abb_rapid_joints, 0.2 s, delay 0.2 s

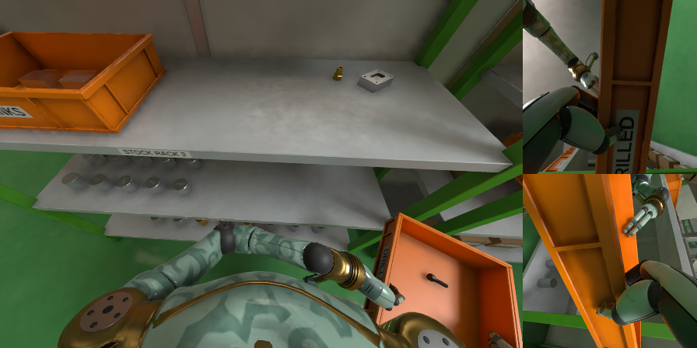R joints 74 144 68 78 -14 -81 -160, 72 -478 187, 54 -20 -82, 51 85 13, 0, tips 12 34 104, 17 44 105, 3 45 105. L joints 49 -17 95 100 45 45 143, 162 -274 198, 28 -64 -72, 70 65 -30, 0, tips 15 -35 102, 19 -46 104, 5 -46 103. Torso joints 491. Camera 123 -2 671, 57 4 -82, 6 -100 -1
T_ROB_R: MoveAbsJ [74.3,144.2,67.9,78.3,-14.2,-81.4,-160.3], vmax, fine, tool0;
T_ROB_R: g_MoveTo 0.0;
T_ROB_R: Set_thumb [12.0,34.1,104.0];
T_ROB_R: Set_index [17.2,43.5,104.9];
T_ROB_R: Set_middle [2.8,45.4,104.9];
T_ROB_L: MoveAbsJ [48.5,-16.8,95.4,100.0,44.8,44.7,143.5], vmax, fine, tool0;
T_ROB_L: g_MoveTo 0.0;
T_ROB_L: Set_thumb [15.2,-35.4,101.7];
T_ROB_L: Set_index [19.3,-46.2,103.9];
T_ROB_L: Set_middle [4.7,-46.4,102.6];
Set_torso [491.0];

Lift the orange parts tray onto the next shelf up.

T_ROB_R: MoveAbsJ [74.9,143.8,66.8,78.2,-14.2,-80.8,-160.9], vmax, fine, tool0;
T_ROB_R: Set_thumb [19.4,67.3,83.9];
T_ROB_R: Set_index [16.1,21.4,91.9];
T_ROB_R: Set_middle [4.3,33.1,97.8];
T_ROB_L: MoveAbsJ [48.1,-16.1,94.9,99.9,45.6,43.3,142.2], vmax, fine, tool0;
T_ROB_L: Set_thumb [18.5,-62.6,85.5];
T_ROB_L: Set_index [16.3,-30.2,96.2];
T_ROB_L: Set_middle [3.7,-38.4,97.6];
Set_torso [532.5];
